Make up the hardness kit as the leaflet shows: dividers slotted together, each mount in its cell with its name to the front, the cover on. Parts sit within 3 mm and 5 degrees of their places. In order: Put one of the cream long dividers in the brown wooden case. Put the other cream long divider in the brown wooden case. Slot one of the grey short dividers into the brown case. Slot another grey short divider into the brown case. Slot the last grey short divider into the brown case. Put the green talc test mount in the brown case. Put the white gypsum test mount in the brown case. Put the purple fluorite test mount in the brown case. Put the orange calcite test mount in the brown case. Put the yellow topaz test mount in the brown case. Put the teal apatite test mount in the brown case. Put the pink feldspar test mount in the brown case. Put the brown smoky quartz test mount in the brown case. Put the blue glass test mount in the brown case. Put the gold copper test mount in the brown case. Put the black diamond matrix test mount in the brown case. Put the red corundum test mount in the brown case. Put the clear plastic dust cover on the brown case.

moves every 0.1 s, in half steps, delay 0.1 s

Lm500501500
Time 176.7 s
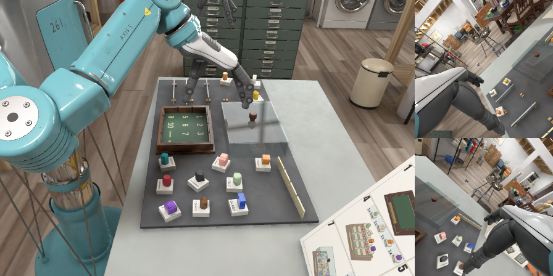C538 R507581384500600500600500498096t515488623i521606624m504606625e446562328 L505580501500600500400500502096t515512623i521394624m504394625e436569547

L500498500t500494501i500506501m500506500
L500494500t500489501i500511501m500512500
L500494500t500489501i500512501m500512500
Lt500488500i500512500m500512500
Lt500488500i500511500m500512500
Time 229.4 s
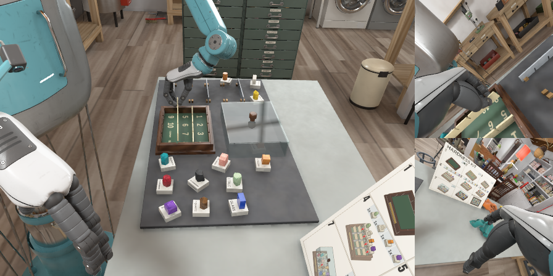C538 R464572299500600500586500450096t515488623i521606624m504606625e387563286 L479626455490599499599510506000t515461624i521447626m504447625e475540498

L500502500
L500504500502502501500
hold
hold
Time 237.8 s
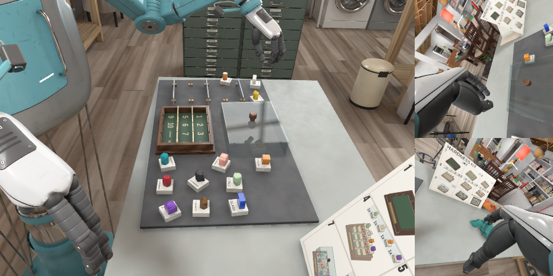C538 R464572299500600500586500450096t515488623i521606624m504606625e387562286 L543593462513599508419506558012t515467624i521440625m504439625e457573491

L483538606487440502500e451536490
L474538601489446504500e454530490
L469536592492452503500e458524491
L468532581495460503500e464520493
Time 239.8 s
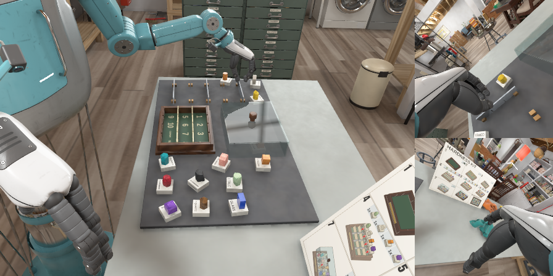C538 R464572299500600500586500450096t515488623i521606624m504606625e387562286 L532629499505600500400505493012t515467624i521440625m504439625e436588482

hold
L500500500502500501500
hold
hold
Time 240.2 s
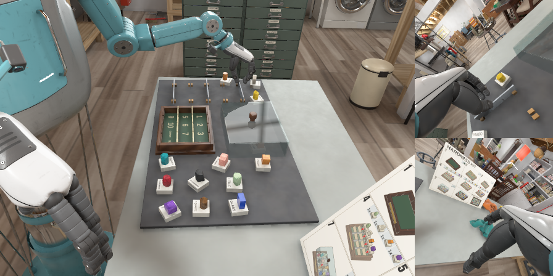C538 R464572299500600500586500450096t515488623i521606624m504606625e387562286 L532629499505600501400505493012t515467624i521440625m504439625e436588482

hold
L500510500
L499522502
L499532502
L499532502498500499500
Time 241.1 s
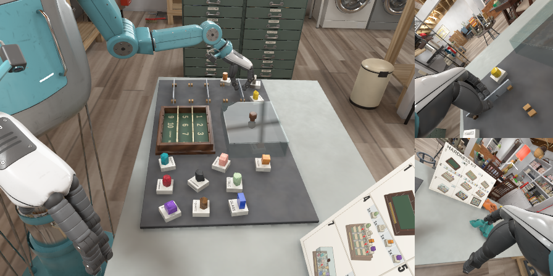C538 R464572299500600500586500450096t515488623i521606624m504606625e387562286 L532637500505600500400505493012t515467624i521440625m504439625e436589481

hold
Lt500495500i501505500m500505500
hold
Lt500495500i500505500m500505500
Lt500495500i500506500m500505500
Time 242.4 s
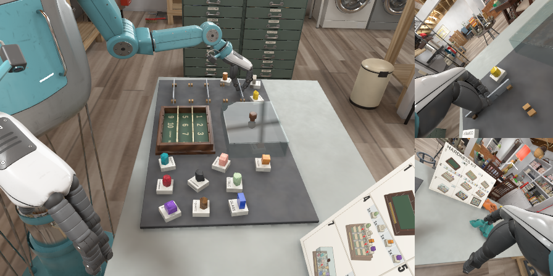C538 R464572299500600500586500450096t515488623i521606624m504606625e387562286 L532637500505600500400505493000t515461624i521446625m505446625e436589481

L497452497500502500500
L489426488500512500500
L474418472502526501500
L449436446500550503500e463488534
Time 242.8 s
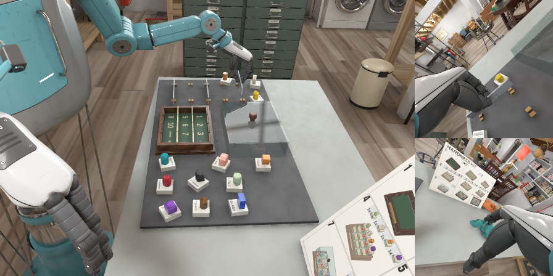C538 R464572299500600500586500450096t515488623i521606624m504606625e387562286 L529623497505600500400505502000t515461624i521446625m505446625e433587485

L424462420499574504500e450486534
L408484401500590506500e446484536
L399496390502600504500e455480535
L396502385500604506500e466480531
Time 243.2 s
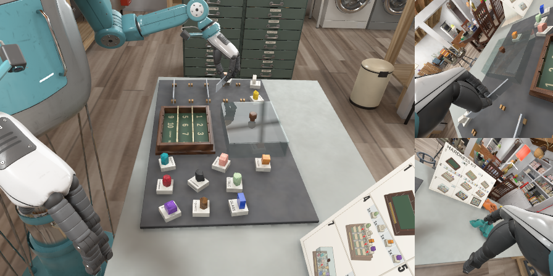C538 R464572299500600500586500450096t515488623i521606624m504606625e387562286 L514618480503600500413502550000t515461624i521446625m505446625e425585490

L396506385500604506500e481480526
L402520393502596504500e493486518
L410530405500586503500e501492511
L433530430500564503500e506498505
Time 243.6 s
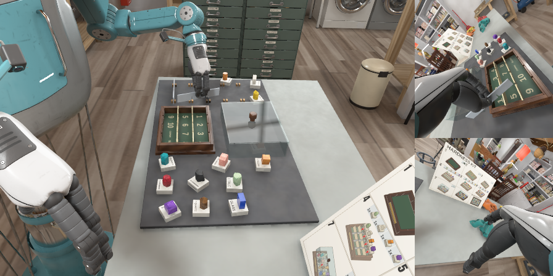C538 R464572299500600500586500450096t515488623i521606624m504606625e387563286 L491622455500600502474499596000t515461624i521446625m505446625e419581496

L458524457500542503500e508500499
L480514478499520502500e507500498
L494506492
hold
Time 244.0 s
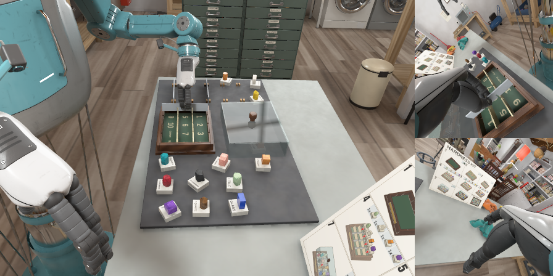C538 R464572299500600500586500450096t515488623i521606624m504606625e387562286 L485625449500600502492498600000t515461624i521446625m505446625e420581496

hold
hold
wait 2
L499504502494502495500
L499508504489502488500
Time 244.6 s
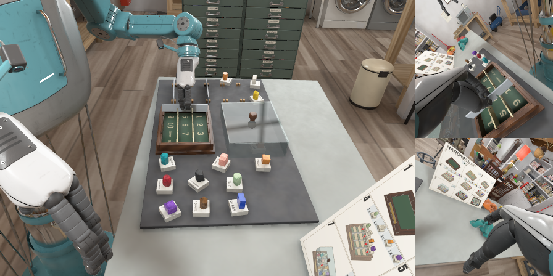C538 R464572299500600500586500450096t515488623i521606624m504606625e387562286 L485625449501600500493500600000t515461624i521446625m505446625e420581496

L498512506491500489500
L497512503
L500510500
L500508500
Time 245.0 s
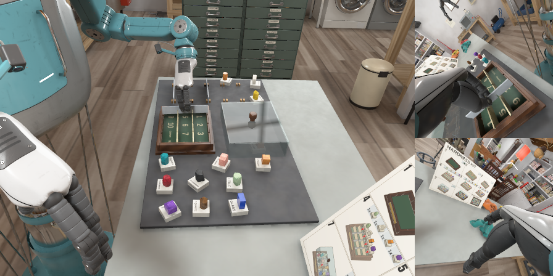C538 R464572299500600500586500450096t515488623i521606624m504606625e387562286 L485628450506600496493505600000t515461624i521446625m505446625e416581495

L501506498
L500506497
L498504499
L499504502499500502500
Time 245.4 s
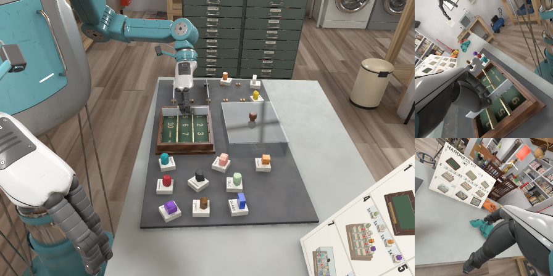C538 R464572299500600500586500450096t515488623i521606624m504606625e387562286 L485629450506600496493505600000t515461624i521446625m505446625e416582495

L499506502
L501506498500500503500
L501504498500500503500
L503502500499500504500
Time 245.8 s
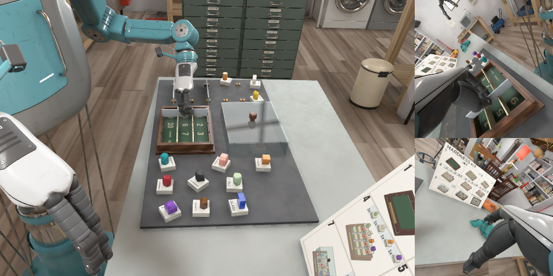C538 R464572299500600500586500450096t515488623i521606624m504606625e387562286 L485630450504600495493505600000t515461624i521446625m505446625e417582495

L502502501500500503500
hold
hold
hold
L500506500
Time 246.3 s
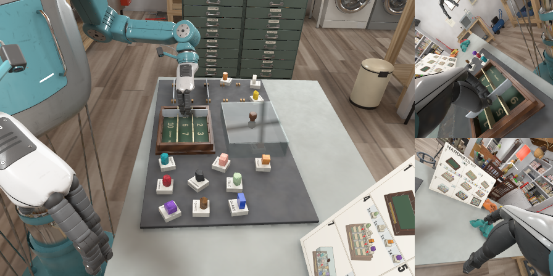C538 R464572299500600500586500450096t515488623i521606624m504606625e387562286 L485630450503600495493505600000t515461624i521446625m505446625e418582495

L500514500
L500516500
L500516500
L500512500498500499500
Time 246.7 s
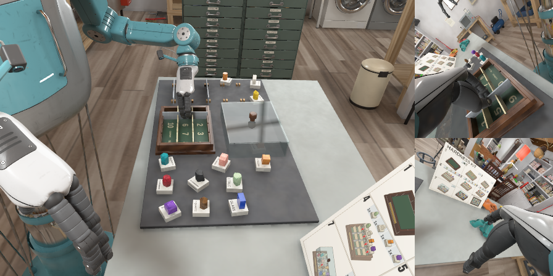C538 R464572299500600500586500450096t515488623i521606624m504606625e387562286 L485633450503600495493505600000t515461624i521446625m505446625e418582494

L500510500
hold
hold
L500502500
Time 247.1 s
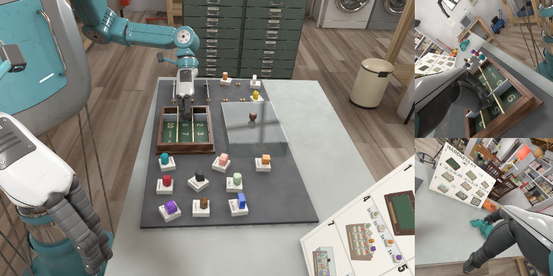C538 R464572299500600500586500450096t515488623i521606624m504606625e387562286 L485635450503600495493506600000t515461624i521447625m505446625e417583494

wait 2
Lt500498500i500502500
Lt500499500i500501500m500501500
Lt500501500i500499500m500499500
Lm500498500
Lt500502500i500498500m500497500
Lt500503500i500497500m500497500
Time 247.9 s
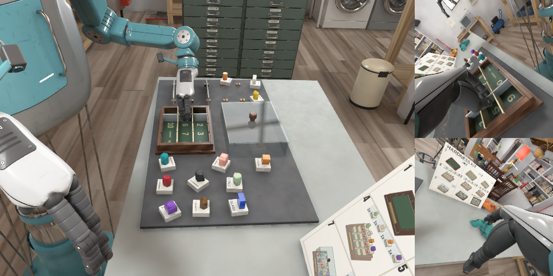C538 R464572299500600500586500450096t515488623i521606624m504606625e387562286 L485635450503600495493506600002t515462624i521445626m505445625e417583493

Lt500504500i500496500m500496500
Li500495500m500496500
hold
hold
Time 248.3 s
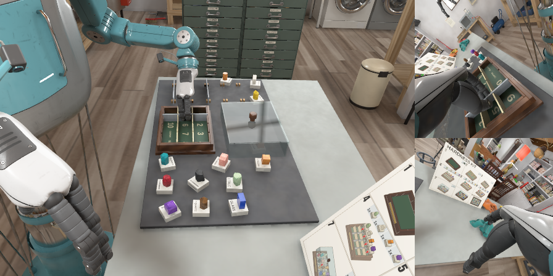C538 R464572299500600500586500450096t515488623i521606624m504606625e387562286 L485635450503600495493506600011t515466624i521441625m505440625e417583493

L500496500
L500476500
L500452503500502500500
L498442512500510500500
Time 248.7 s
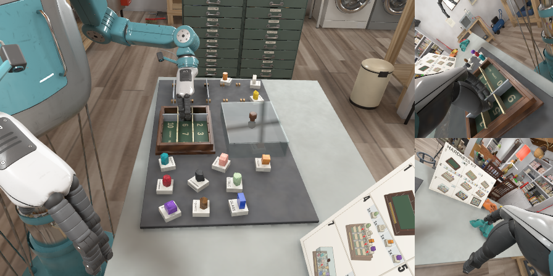C538 R464572299500600500586500450096t515488623i521606624m504606625e387562286 L485633450503600495493506600012t515466624i521440626m505439625e417582494

L494444526500526503500e522478527
L486464551500550503500
L481488575500572503500
L476500593502590501500
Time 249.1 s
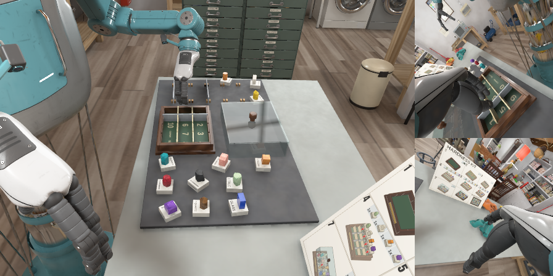C538 R464572299500600500586500450096t515488623i521606624m504606625e386562286 L483622457501600494519505598012t515466624i521439626m505439625e424575503

L473502600502600501500e567418560
L471502602502604501500e572396564
L471506602503602503500e569392551
L474518596503596503500e561408531
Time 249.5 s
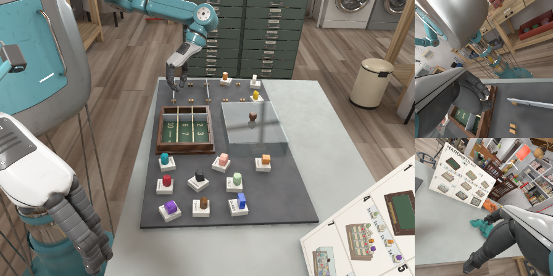C538 R464572299500600500586500450096t515488623i521606624m504606625e387563286 L477622478497600496579505562012t515466624i521440626m505439625e438556514

L476528587502586501500e545436515
L482528564502562501500e527466505
L488524539502538501500
L496514517502520501500
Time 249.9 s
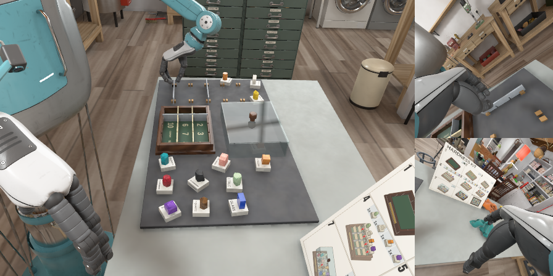C538 R464572299500600500586500450096t515488623i521606624m504606625e386562286 L472628494495600499599505513012t515466624i521439626m505439625e444547516

hold
L500500500501500498500
hold
hold
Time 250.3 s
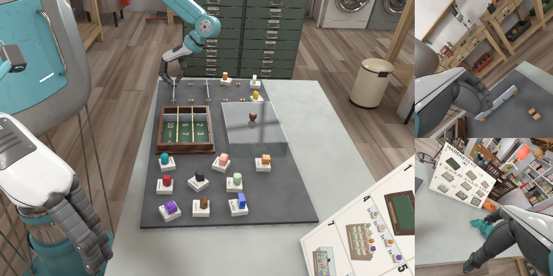C538 R464572299500600500586500450096t515488623i521606624m504606625e386562286 L472629496495600500600505507012t515466624i521439626m505439625e444547516

hold
L500512500
L502522501
L503530500
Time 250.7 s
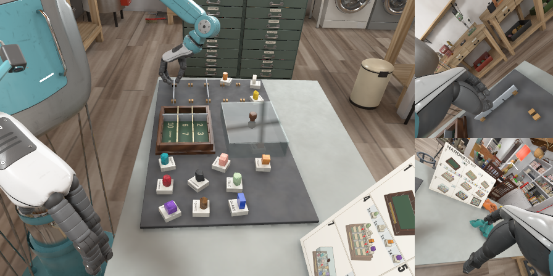C538 R464572299500600500586500450096t515488623i521606624m504606625e386562286 L472630496495600500600505507012t515466624i521439626m505439625e445548516

L501534498
L500528500
L500518500
L500510500
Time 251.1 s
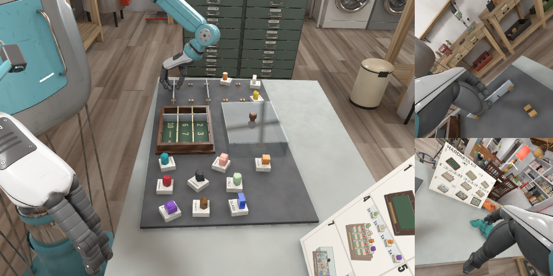C538 R464572299500600500586500450096t515488623i521606624m504606625e386562286 L472636496495600500600505507012t515466624i521439626m505439625e446551514

hold
hold
Lt500498500i500503500m500503500
Lt500495500i500506500m500505500
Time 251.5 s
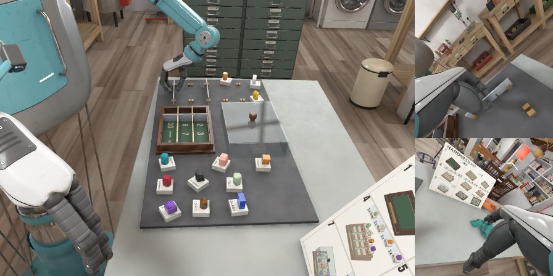C538 R464572299500600500586500450096t515488623i521606624m504606625e386562286 L472637496495600500600505507012t515466624i521440626m505440625e446552514

Lm500505500
Lt500496500i500506500m500505500
Lt500496500i500506500m500505500
Lt500496500i500504499m500505499
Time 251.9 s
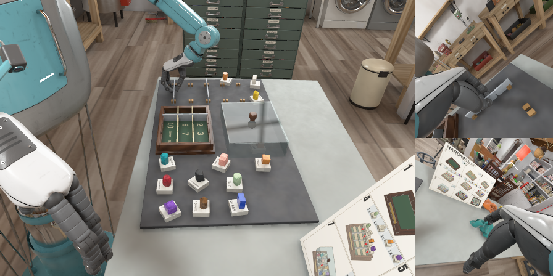C538 R464572299500600500586500450096t515488623i521606624m504606625e386562286 L472637496495600500600505507001t515462624i521446626m505446626e446552514

Lt500498499m500501499
Lt501496498i500503498
hold
hold
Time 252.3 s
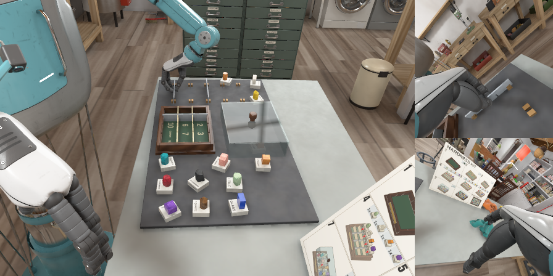C538 R464572299500600500586500450096t515488623i521606624m504606625e386562286 L472637496495600500600505507000t515461624i521447626m505446625e446552514

Lt500497499
hold
hold
L500476500500498500500
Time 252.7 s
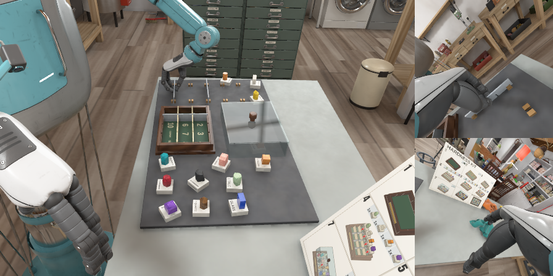C538 R464572299500600500586500450096t515488623i521606624m504606625e386562286 L472637496495600500600505507000t515461624i521447626m505446625e446552514

L501450498
L505426485500488500500
L507420467500474500500
L512438437500450497500
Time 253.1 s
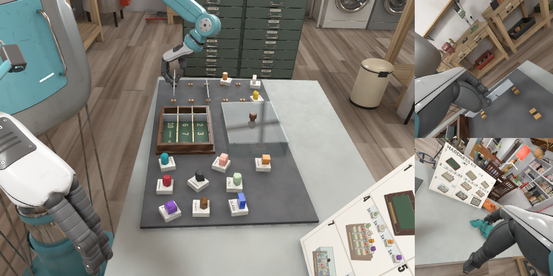C538 R464572299500600500586500450096t515488623i521606624m504606625e386562286 L473624492496600500598504517000t515461624i521447625m505446625e444545517

L521466408501428496500
L526488386501410496500e487536491
L529498373503400497500
L531502368503396497500
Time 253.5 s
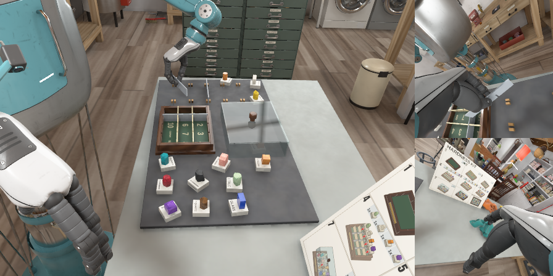C538 R464572299500600500586500450096t515488623i521606624m504606625e387563286 L478619470499600501572500570000t515461624i521447625m505446625e440551516

L531506368503398497500
L528518377503404497500
L527528389503414497500
L520530417500436497500
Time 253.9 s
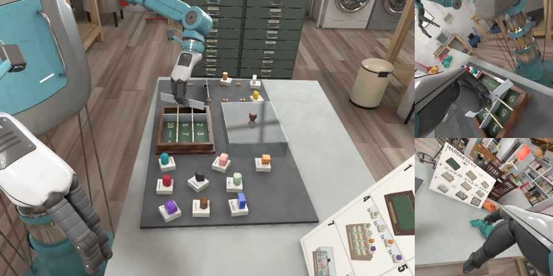C538 R464572299500600500586500450096t515488623i521606624m504606625e387563286 L484623446499600504512496599000t515461624i521447625m505446625e437561511

L513524445497460497500
L506514474498480499500
L502506488498492499500
hold
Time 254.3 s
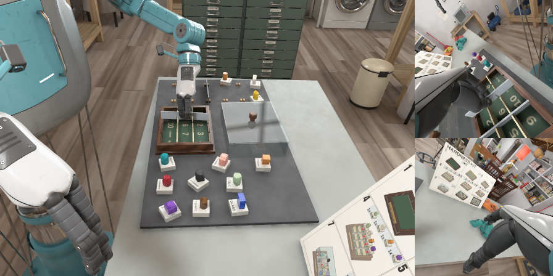C538 R464572299500600500586500450096t515488623i521606624m504606625e387563286 L486626438499600504493496600000t515461624i521447625m505446625e436566508

hold
L500500500
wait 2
L500502503493496499500
L499504504484492500500
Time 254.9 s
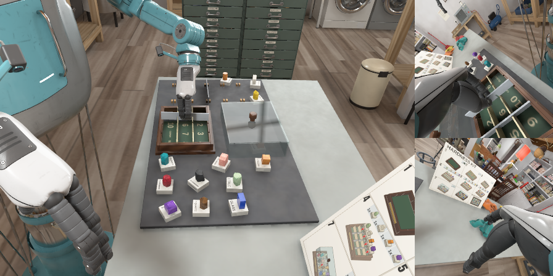C538 R464572299500600500586500450096t515488623i521606624m504606625e387563286 L486626438500600503493497600000t515461624i521447625m505446625e435566508

hold
L500504500494498500500
hold
L500502500
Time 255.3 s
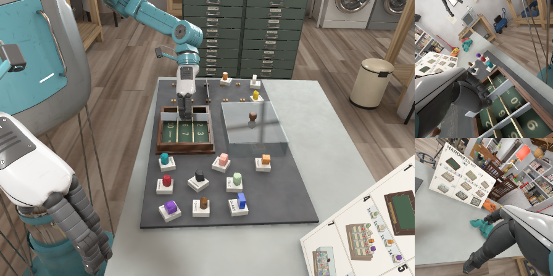C538 R464572299500600500586500450096t515488623i521606624m504606625e387563286 L486627438499600495489505599000t515461624i521447625m505446625e432567508

hold
hold
hold
L500504500
L500508500
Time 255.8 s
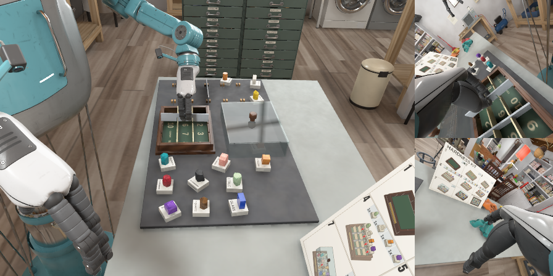C538 R464572299500600500586500450096t515488623i521606624m504606625e387563286 L486627438499600495489504599000t515461624i521447625m505446625e432567508

L500510500
hold
L502506501
L500506503
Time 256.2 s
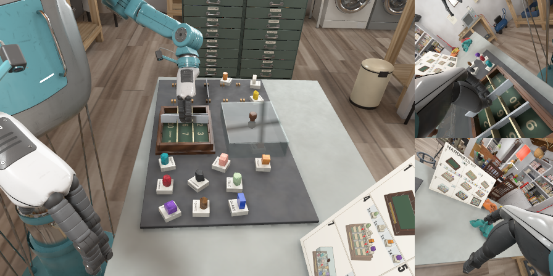C538 R464572299500600500586500450096t515488623i521606624m504606625e387563286 L486629439499600495489504599000t515461624i521447625m505446625e432568508

L500506500501498498500
L501504498
L501504498500500497500
L500506503
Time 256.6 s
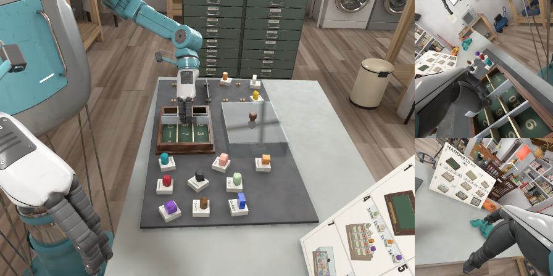C538 R464572299500600500586500450096t515488623i521606624m504606625e387563286 L486630439501600496489504599000t515461624i521447625m505446625e432568508

L497506503500500497500
L497504500501500496500
hold
L498500499
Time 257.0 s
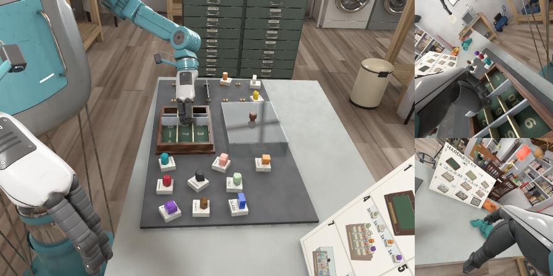C538 R464572299500600500586500450096t515488623i521606624m504606625e387563286 L486631439503600496489504599000t515461624i521447625m505446625e430568508

hold
hold
L500506497506500500500
L501510496508500499500
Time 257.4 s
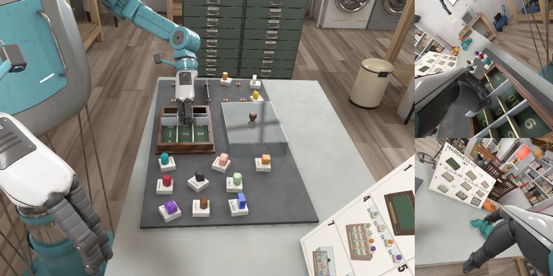C538 R464572299500600500586500450096t515488623i521606624m504606625e387563286 L486631439503600498489503599000t515461624i521447625m505446625e431569508

L501514496508500499500
L501514498507500498500
L500512500t502497499m500502499
L500508500502500501500
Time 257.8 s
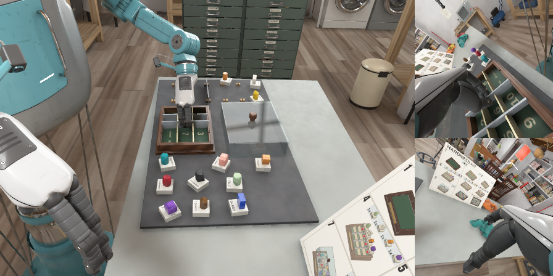C538 R464572299500600500586500450096t515488623i521606624m504606625e387563286 L486634438504600503489498599000t515461624i521447625m505446625e432570506

L500506500
hold
hold
L500500500
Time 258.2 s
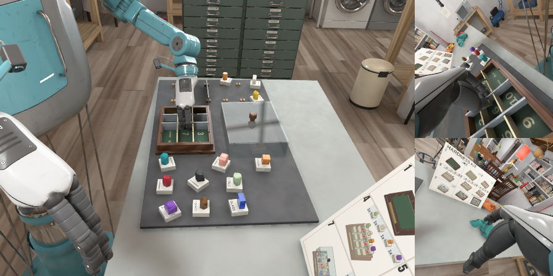C538 R464572299500600500586500450096t515488623i521606624m504606625e387563286 L486635438503600503489498599000t516462624i521447625m505446625e432570506

hold
hold
Lt500498500i500501500m500501500
Lt499500500i500500501m500501500
Lt500501500i500499500m500499500
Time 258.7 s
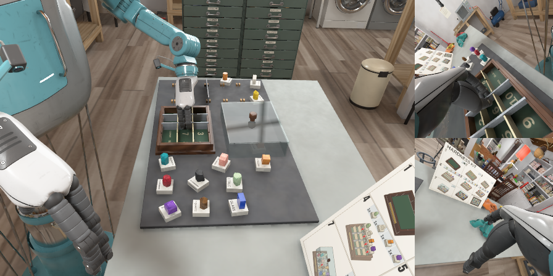C538 R464572299500600500586500450096t515488623i521606624m504606625e387563286 L486635438503600503489498599001t515462624i522446626m505446626e432570506

Lt500502500i500498500m500498500
Lt501502500i500497499m500497500
Lt501503500i500497500m500496500
Lt500503500i500495500m500496500
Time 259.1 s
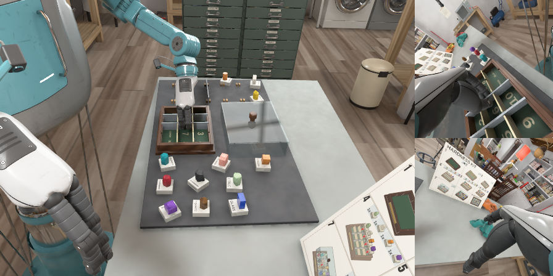C538 R464572299500600500586500450096t515488623i521606624m504606625e387563286 L486635438503600503489498599006t516464624i521444625m504443625e432570506

Lm500497500
Li500497500
hold
L500486500
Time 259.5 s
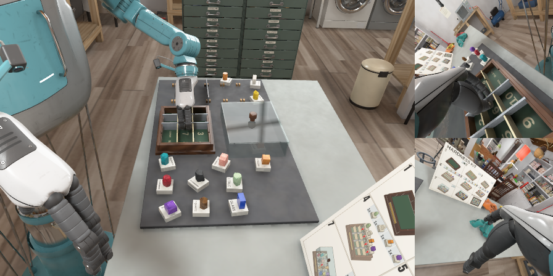C538 R464572299500600500586500450096t515488623i521606624m504606625e387563286 L486635438503600503489498599012t515466624i521440626m504440625e432570506

L500464500
L501446508500494500500
L505440522500484500500
L514454549497464500500e453484518
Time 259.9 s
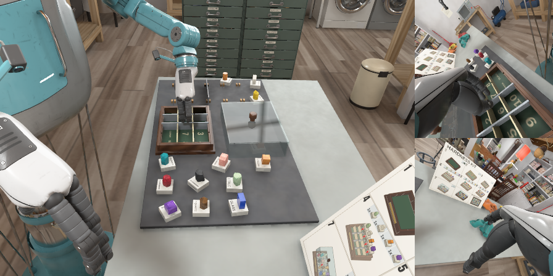C538 R464572299500600500586500450096t515488623i521606624m504606625e387563286 L486625440503600503484498599012t515466624i521440626m504440625e431566510

L523478580496440502500e420498508
L529496608494420500500
L533502625496406499500
L536504633497400497500
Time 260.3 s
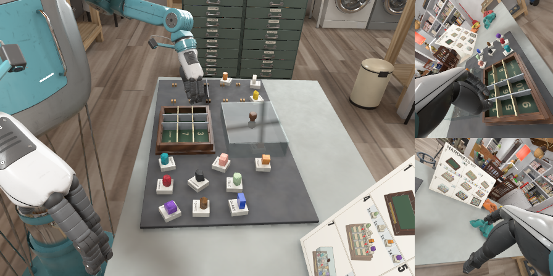C538 R464572299500600500586500450096t515488623i521606624m504606625e386562286 L492622461502600500436501577012t515466624i521440626m504440625e413566509

L538504635497398497500
L535514629497402497500
L531526621498410496500
L525534597500428497500
